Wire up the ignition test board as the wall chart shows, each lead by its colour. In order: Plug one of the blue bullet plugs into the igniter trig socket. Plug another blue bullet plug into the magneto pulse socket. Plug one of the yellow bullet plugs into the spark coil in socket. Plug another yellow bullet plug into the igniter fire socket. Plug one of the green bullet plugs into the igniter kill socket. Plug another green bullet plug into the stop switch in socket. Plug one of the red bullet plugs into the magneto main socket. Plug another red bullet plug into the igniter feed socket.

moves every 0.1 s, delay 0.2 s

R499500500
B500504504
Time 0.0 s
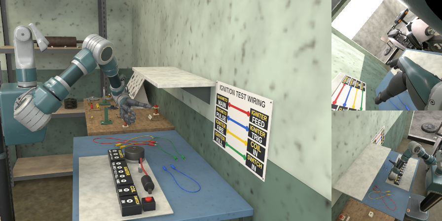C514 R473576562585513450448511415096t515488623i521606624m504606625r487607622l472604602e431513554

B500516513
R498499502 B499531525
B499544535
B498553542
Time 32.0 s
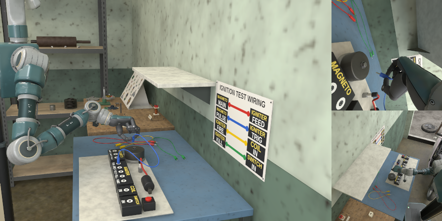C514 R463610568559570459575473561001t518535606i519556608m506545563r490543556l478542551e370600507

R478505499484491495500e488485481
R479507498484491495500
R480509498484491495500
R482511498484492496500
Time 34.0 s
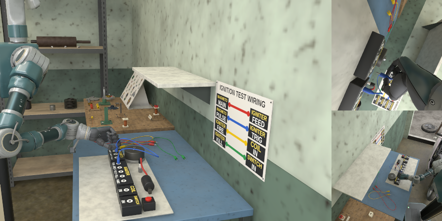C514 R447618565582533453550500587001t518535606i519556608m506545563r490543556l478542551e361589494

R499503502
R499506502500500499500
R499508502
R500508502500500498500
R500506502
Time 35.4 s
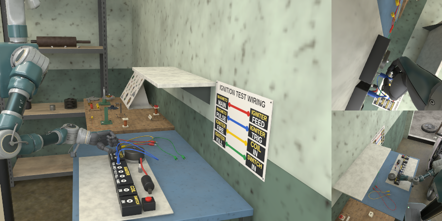C514 R447622566583531453550499587001t518535606i519556607m506545563r490543556l478542551e360590495

R499507500t503517491i504484490
R499508500t503519490i504481488
R499508500t504521487i505479485
R499509500499500501500t505523485i506477482
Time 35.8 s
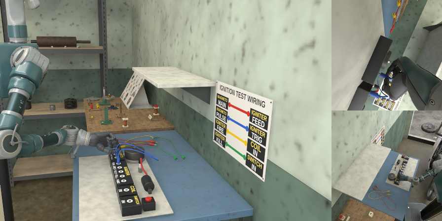C514 R447624566583531453549499587000t517536605i519556608m506545563r490543556l478542551e360590495

R498510499t505525482i506475479
R498512499t506525483
R498513499t505525482i506475480
R499512499
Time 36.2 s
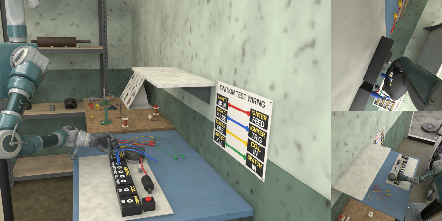C514 R447626566583531453549499587000t516537605i518557608m506545563r490543556l478542551e360590496

R498513499
R498515499
R498516499
R498514499
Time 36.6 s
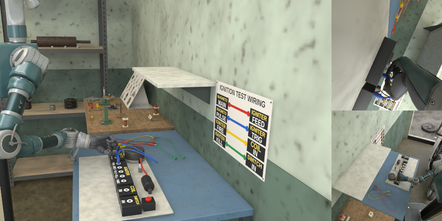C514 R447627566583530453549498587000t513537604i518557608m506545563r490543556l478542551e360591496

hold
R498512499
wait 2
R498505499t505514492i503484490
R498499499t500501499i500498499
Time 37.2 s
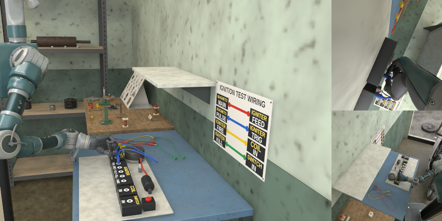C514 R447627566583531454549498587000t512538604i518557608m506545563r490543556l478542551e359591496

R498498499t500499500i499500500
R499499499t499498500i499501500
Rt499498500i500500499
Rt499497500i500501499
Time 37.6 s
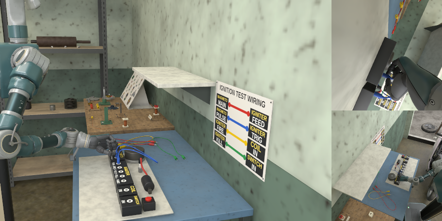C514 R447626565583532453549499587001t512536605i518560609m506545563r490543556l478542551e359590496

Rt502494501i500505499m500499504r500499502l500499501
Rt504496501m500498507r500498506l501498505
Rt505497501i500504499m500498507r500499505l500499504
Ri500501500m500500506r500499503l501498504
